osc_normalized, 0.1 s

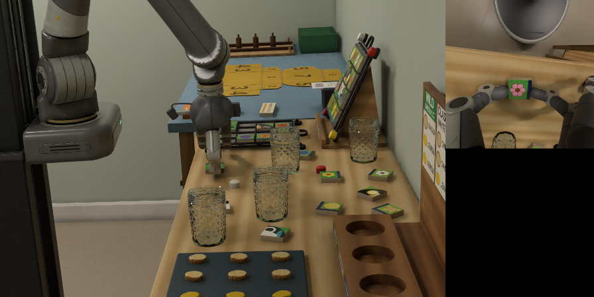R 405 -114 11, 0 5 -100, 2 100 5, 41, tips 0 -34 158, 30 125 157, 0 31 160, -30 121 160. Base. Camera 408 -1765 563, 1 96 -30, 100 -3 -6

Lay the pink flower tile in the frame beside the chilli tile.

[0.000, 0.000, 0.000, 0.000, 0.000, 0.000, 0.71, 0.000, 0.009, -0.003, 0.000, 0.000, 0.000, 0.000, 0.000, 0.000, 0.000, 0.000, 0.000, 0.000, 0.000, 0.000]
